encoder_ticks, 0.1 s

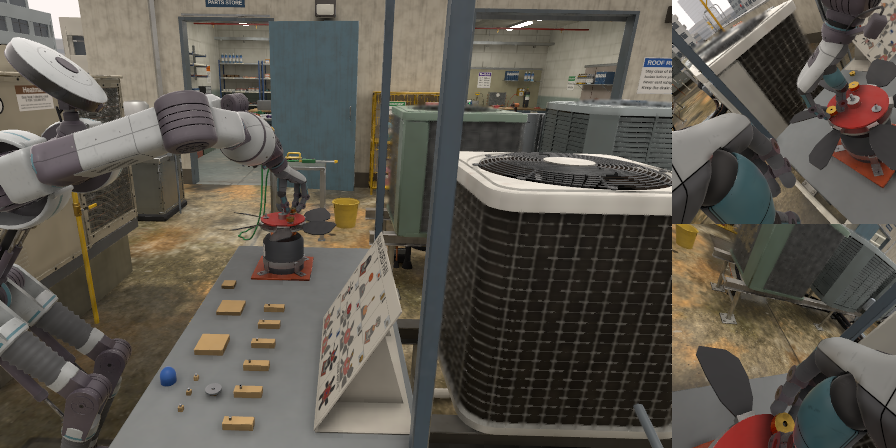R joints 141 15 -111 95 80 -46 52, 758 188 214, -1 0 -100, 79 61 0, 17, tips 21 38 153, 34 75 155, 9 76 154. L joints 150 84 -101 115 97 -67 5, 637 414 330, 1 0 -100, -89 46 0, 27, tips 21 -35 153, 34 -81 155, 9 -82 155. Torso joints 377. Base. Camera 752 -1294 637, 10 94 -31, 99 -10 2
3656,2218,788,3129,2954,1521,2635,17,21,38,153,34,75,155,9,76,154,3760,2999,893,3356,3149,1282,2110,27,21,-35,153,34,-81,155,9,-82,155,377,0,0,2048

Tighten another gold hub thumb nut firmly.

3638,2186,824,3141,2842,1341,2930,2,23,49,150,33,69,153,9,71,152,3759,3001,893,3356,3149,1283,2109,26,22,-35,153,33,-81,155,9,-82,155,378,0,0,2048
